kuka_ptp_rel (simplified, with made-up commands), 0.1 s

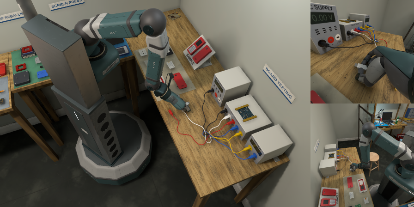R joints 75 60 128 -58 51, 217 -445 796, 55 -23 -80, -39 -92 0, 4, tips 18 33 106, 19 60 107, 6 44 66. Torso joints 692. Base. Camera -466 -771 1908, 44 35 -83, 59 -81 -2

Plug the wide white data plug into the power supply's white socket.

PTP_REL {A1 0.04, A2 1.08, A3 0.19, A4 -3.10, A5 2.50}
GRIP(0.0)
SET_thumb({thumb_x 0.7, thumb_y 4.6, thumb_z -3.0})
SET_index({index_x 0.7, index_y -3.5, index_z -3.0})
SET_middle({middle_x 0.0, middle_y 0.0, middle_z -1.3})
